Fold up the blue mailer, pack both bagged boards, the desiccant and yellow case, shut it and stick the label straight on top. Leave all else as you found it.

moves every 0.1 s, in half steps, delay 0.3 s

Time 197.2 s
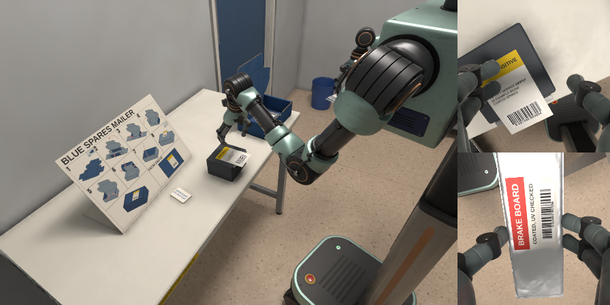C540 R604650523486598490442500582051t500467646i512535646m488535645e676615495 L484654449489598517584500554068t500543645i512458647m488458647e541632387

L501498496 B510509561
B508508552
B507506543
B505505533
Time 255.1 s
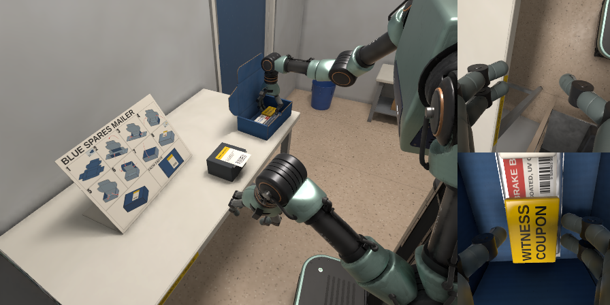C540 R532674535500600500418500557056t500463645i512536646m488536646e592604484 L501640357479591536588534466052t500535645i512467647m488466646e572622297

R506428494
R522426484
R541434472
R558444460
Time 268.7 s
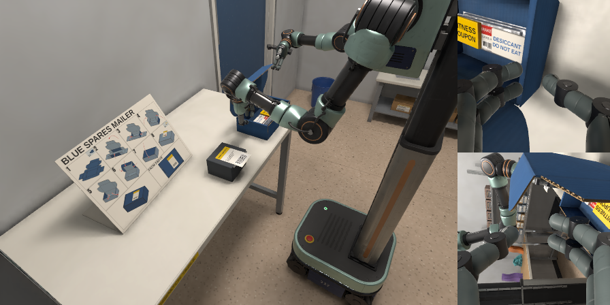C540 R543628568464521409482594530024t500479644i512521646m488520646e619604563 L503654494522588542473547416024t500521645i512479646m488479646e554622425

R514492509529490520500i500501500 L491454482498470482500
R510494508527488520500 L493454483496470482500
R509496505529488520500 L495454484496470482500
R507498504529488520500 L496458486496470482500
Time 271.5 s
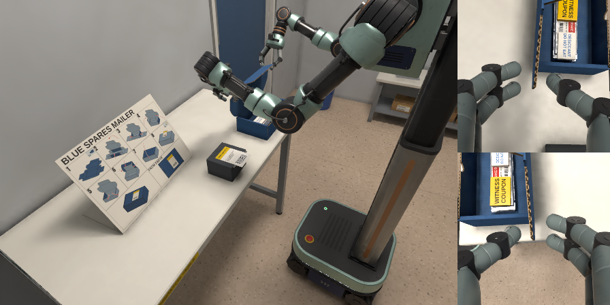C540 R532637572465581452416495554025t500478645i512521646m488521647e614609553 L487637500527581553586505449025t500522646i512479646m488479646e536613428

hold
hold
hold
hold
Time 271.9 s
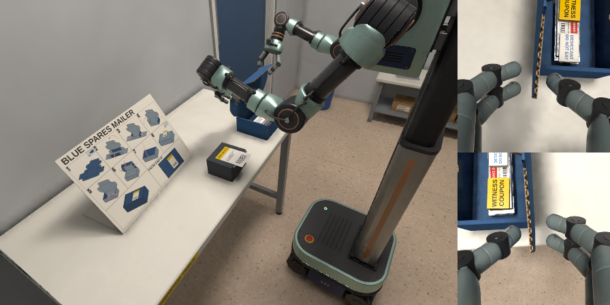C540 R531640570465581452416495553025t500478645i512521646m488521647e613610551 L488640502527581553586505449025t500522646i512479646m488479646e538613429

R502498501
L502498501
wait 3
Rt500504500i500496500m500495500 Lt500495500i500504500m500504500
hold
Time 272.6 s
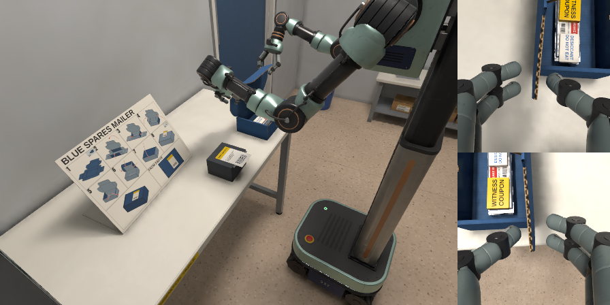C540 R531640570465581452416495554025t500478645i512521646m488521647e613609551 L488640502527581553586505449025t500522646i512479646m488479646e538613430

Rt500504500i500496500m500495500 Lt500495500i500504500m500505500
Rt500504500i500496500m500495500 Lt500495500i500504500m500505500
Rt500504500i500496500m500495500 Lt500495500i500504500m500504500
Rt500504500i500496500m500494500 Lt500495500i500504500m500505500
Rt500504500i500496500m500494499 Lt500495500i500504500m500505500
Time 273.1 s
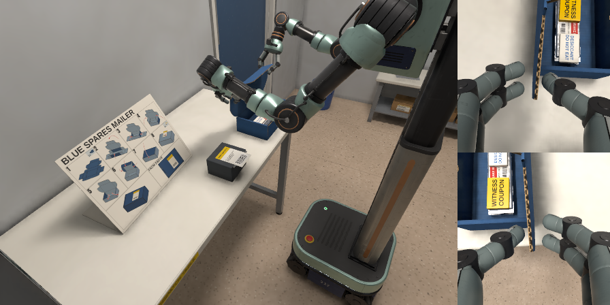C540 R531639570465581452416495554014t500484645i512516646m488514647e613609551 L488640502527581553586505449013t500515646i512485646m488485646e538613430

Rt500504500i500496500m500494499 Lt500495500i500504500m500505500
Rt500504500i500496500m500495500 Lt500495500i500504500m500505500
Rt500504500i500495500m500496500 Lt500500499i500505500m500505500
Rt500499500i500495500m500501500 Lt500501500i500505500m500500499
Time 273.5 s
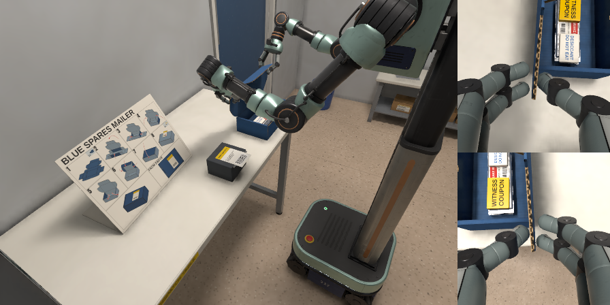C540 R531639570465581452416495554003t500489645i512511646m488508646e613609551 L488640502527581553586505449002t500509646i512489646m488490647e538613430

Rt500499500i500495500 Li500505500m500500499
Rt500506498i500498499m500495498 Lt500493497i500502498m500504498
R503498499t500516493i500492495m500487495 Lt500483492i500508496m500512496
Rt500524487i500485491m500481491 Lt500475486i500515492m500518492
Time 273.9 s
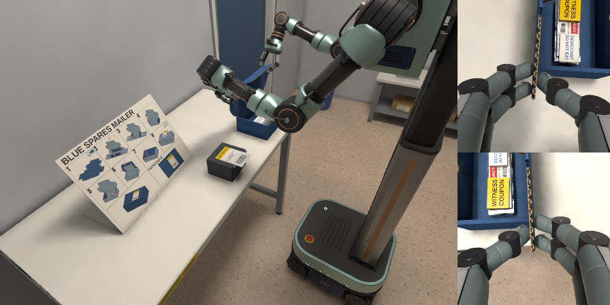C540 R531639570465581452416495553002t500488646i512506647m488508647e613609551 L488640502527581553586505449001t500511646i512493647m488491646e538613430

Rt500524486i500483491m500480490 Lt500476486i500517491m500519491
Lm500519490
hold
Li500517491
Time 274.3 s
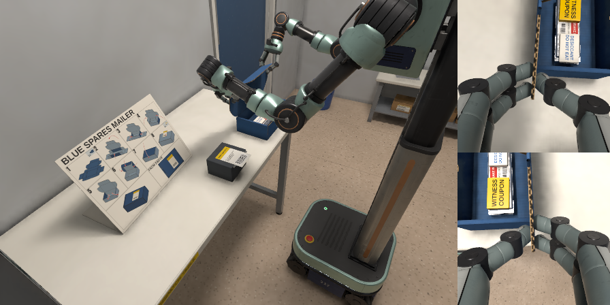C540 R531640570465581453416495553000t500492645i512506646m488506646e614610551 L488640502527581553586505449000t500507645i512493646m488493646e538613430

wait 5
R505496497500508500500 L505496497500490500500
R510498491499524502500 L514498496502476501500
R514498484497534501500 L521498494503466499500
R515498480497538503500 L523498495504462499500
R513500481499538504500 L522500499504464499500
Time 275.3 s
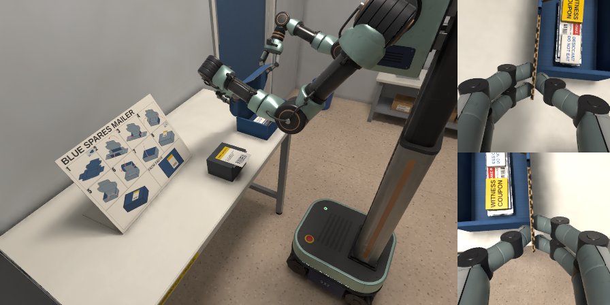C540 R531640570459581457423495563000t500492645i512506646m488506646e617612550 L489640502520580556592505460000t500507645i512493646m488493646e540615427

R511500480497538503500 L523500501504464499500
R509500480497538503500 L522500503504462499500
R508500477497538503500 L523500501504462499500t500478487m500520490
R508500477497538503500t500522488m500479489 L525500502504462499500
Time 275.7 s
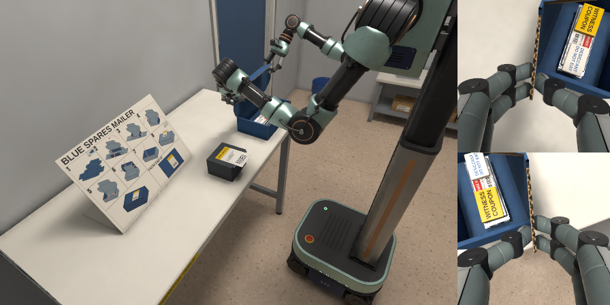C540 R534640567447579470444494583000t500492644i512506646m488506646e626619543 L493640501503579561599506487000t500507645i512493646m488493646e550621421

R510500478497538503500 L524500504504462499500
R509502480497536503500 L522500503504464499500
R509502480497538503500 L523502501504462499500
R507502479494536506500 L522502503508464496500
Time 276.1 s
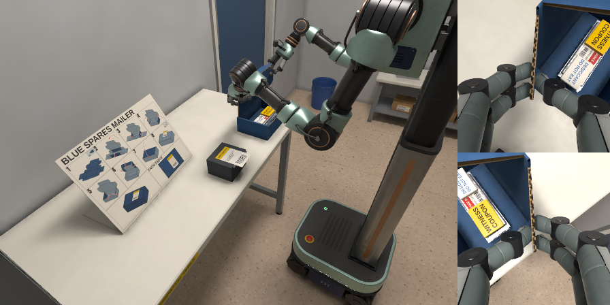C540 R536640564439578485470494595000t500492645i512506646m488506646e633623533 L497640500486578561599506516000t500507645i512493646m488493646e563625421

R506504477489534509500 L521502505513466492500
R504504476481530513500 L521504505519470487500
R504506476476528515500 L523506508523474487500
R502506475475526517500 L524506510528476486500
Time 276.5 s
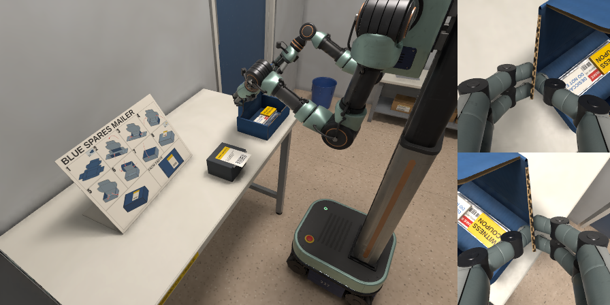C540 R538640560433575497495499600000t500492645i512506646m488506646e636626519 L501640501473574561591500541000t500507645i512493646m488493646e577626424

R502506475475524517500 L521506511529478484500
R502506475473524518500 L520506509529480482500
R501506477473522518500 L520506509532482481500
R502506475474518521500t500524485i500485492m500481490 L523508508531484483500
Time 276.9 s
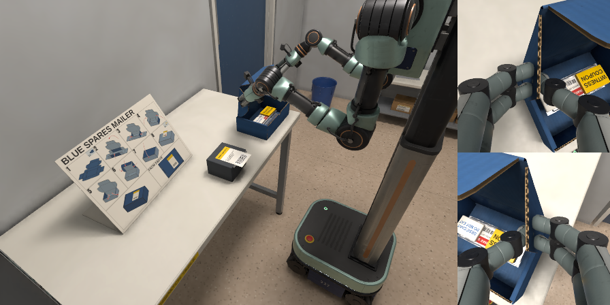C540 R538641556426567498512516598000t500491645i512506646m488505646e643626512 L505641502469566568583483553000t500508645i512493646m488493645e587626422

R505508474476514521500 L525510506530486487500i500515493
R511514474485510526500 L529516501530492498500
R519522475502504532500 L531524496527500513500
R517522480508502526500 L525524494520502517500
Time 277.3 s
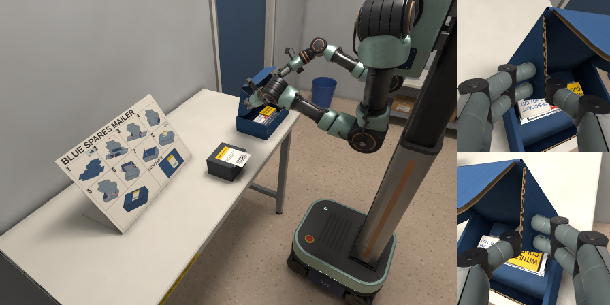C540 R538643551417555499523535591000t500489646i512506645m488507646e650626505 L509643504466554577572463558000t500510646i512493646m488492646e594625417

R508512488 L513514498512504508500
R500504494498496506500i500485493
hold
hold
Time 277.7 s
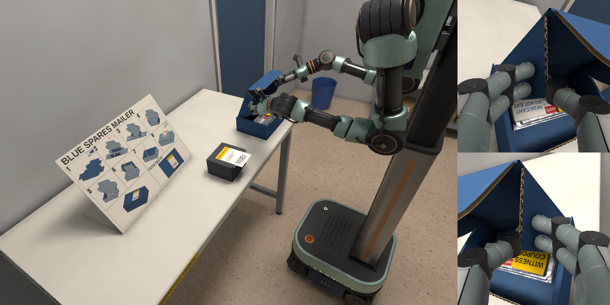C540 R542646548409542506522534591001t500490646i512506645m488508646e658624497 L513646502459541582575464555001t500510646i512493646m488490646e603623412

R504514489503494516500 L515514501511504510500
R512528483512494527500 L522528497519502524500
R518532483516498529500 L523530495519502525500
R515530486514500526500 L520528496516502522500
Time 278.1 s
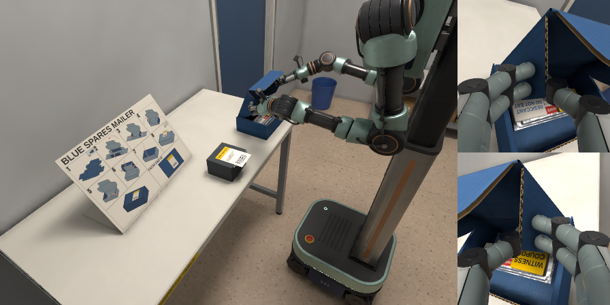C540 R542648548407535507519531593001t500490646i512507646m488508646e660623497 L514648502456535583577467554001t500510646i512492646m488490646e605622411

R511530487513498523500 L516528497516502522500
R508528490512496521500 L511528498514504522500t500475485m500523489
R505528491512494521500 L511528498511504523500
R505530491514494522500 L511528499511502523500
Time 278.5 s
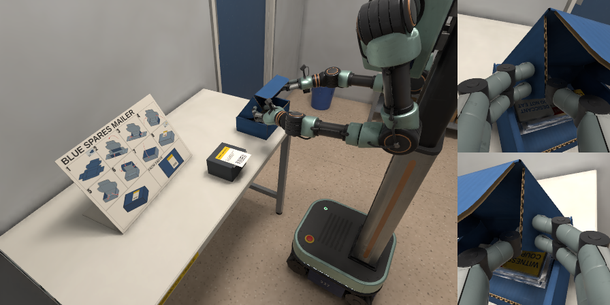C540 R546653546402517513517522596000t500490646i512507645m488508646e665622494 L517653500449517584581476554000t500509646i512493646m488491646e610620409

R504532493516494522500 L511530499513500523500
R506532494518494521500 L510530497513498525500
R504522495514496515500 L505522497508500520500
R501510496 L502510501505502510500
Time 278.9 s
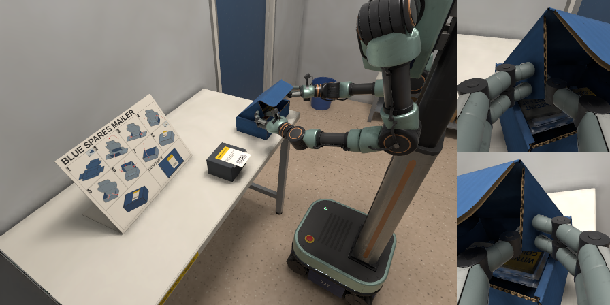C540 R548659545401500513513513598000t500490645i512507645m488508646e664622497 L519659499445501584583486554000t500509646i512493646m488491646e608621409

Rm500477489
L501498503
Rt500522487i500487494m500479490
R499498497t500511495i500494498m500490496
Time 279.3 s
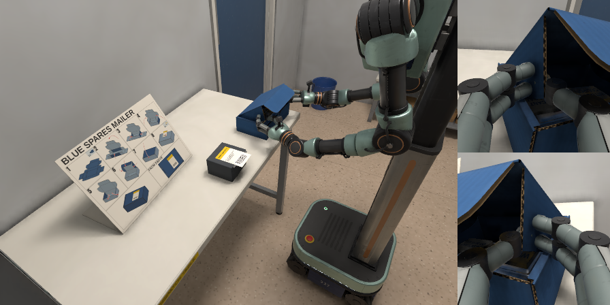C540 R548661545401495514513510599000t500490645i512507645m488508646e663623499 L519661498444494583583490555000t500509646i512493646m488491646e606622411

R499496497t500499500i500501500m500501500
Rt500498500i500502500m500502500
R499494497t500497500i500503500m500503500
R515494499t500497499i500504500m500504500
R538496500t500491499i500510500m500510500
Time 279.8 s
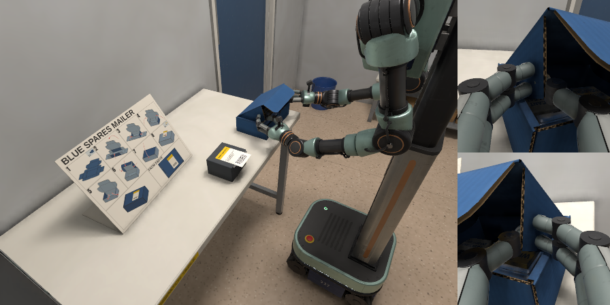C540 R548661544401495513512510599003t500488646i512508646m488509646e663623499 L519661498444495583583490555000t500509646i512493646m488491646e606622410

R551498500t500484500i500519501m500520500 Li500514494
R557498500t500478501i500524501m500527500 L502498501500502500500
R557492507t500482500i500519500m500519500
R556486515t500488500i500511500
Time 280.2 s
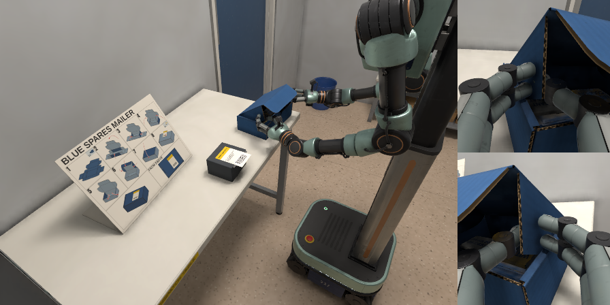C540 R555660544401495512511510599023t500479645i512518646m488520646e669622499 L519661499445495583583490554000t500508645i512494646m488492646e606622411

R553476531t500494499i500505500
R548464546t500498500
R520456534504492506500
R481454513513480513500t500501500
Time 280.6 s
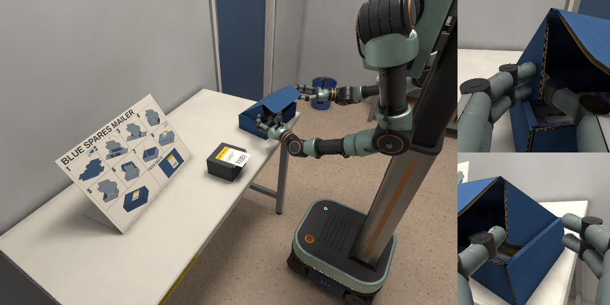C540 R568656549401495511511510599061t500460645i512537646m488538646e681618503 L519661499445495584584490554000t500508645i512495646m488492646e606622410

R458456499516472514500
R458456494517470512500
R465460492518468508500
R469464492519468506500
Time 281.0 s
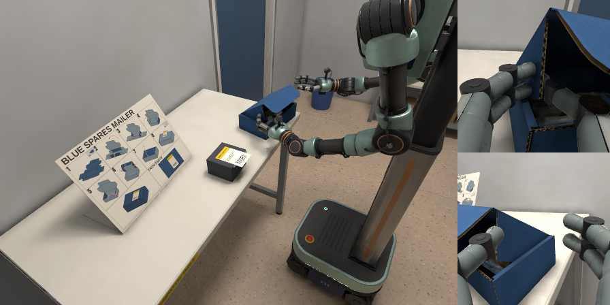C540 R565646552401487495494501600060t500460645i512537647m488538646e682619513 L519661499445495584584490554000t500508645i512495646m488492646e606622410

R472470495520468505500
R476474496518468502500 L501500498m500522489
R480476495519466500500
R483480494520468496500
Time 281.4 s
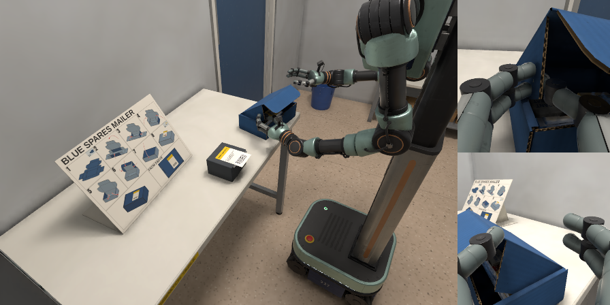C540 R559640550405485472474488596060t500460645i512537647m488538646e675621523 L519661499445495584584490554000t500508645i512495646m488492646e606622410

R484484490520468492500
R485488482520470492500
R486494478520472490500
R486500472520472486500
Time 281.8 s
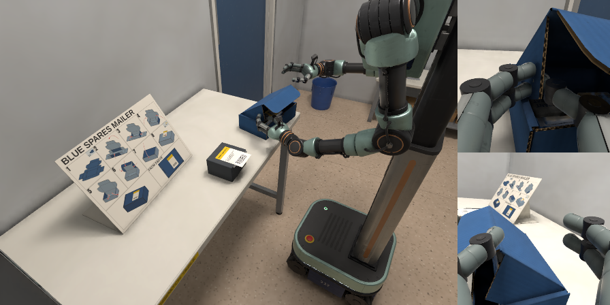C540 R554636548416495446448475582060t500460645i512537647m488538646e668622533 L519661499445495584584490554000t500508645i512495646m488492646e606622410

R484504467521474482500
R483506463524476481500
R484508459524480479500
R481510456523484476500
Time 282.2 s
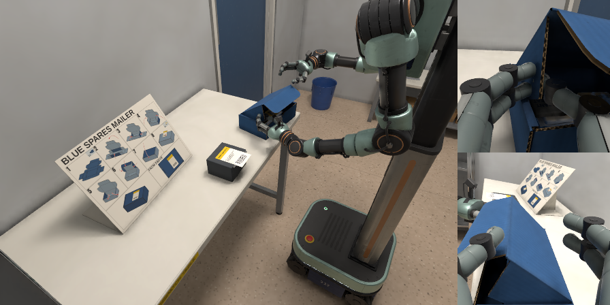C540 R552637542428511432432470567060t500460645i512537647m488538646e659623536 L519661499445495584584490554000t500508645i512495646m488492646e606622410

R480508459524488474500
R478506465526492473500
R481504475526498473500 Li500512494m500523488
R482500483524502472500
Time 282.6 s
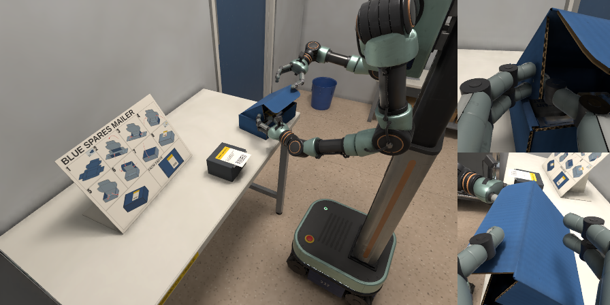C540 R548640533441535427419473553060t500460645i512537647m488538646e648625531 L519661499445495584584490554000t500508645i512495646m488492646e606622410

R484494492522508472500
R487490500522512474500
R493500502515508480500
R498516499507504492500
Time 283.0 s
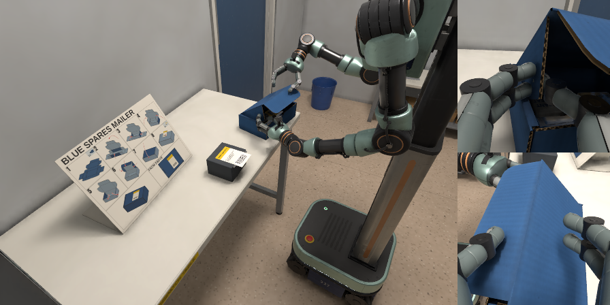C540 R543641530450559437415482550060t500460645i512537647m488538646e636625523 L519661499445495584584490554000t500508645i512495646m488492646e606622410

R501526498
R503526499
R502518501
R503510499
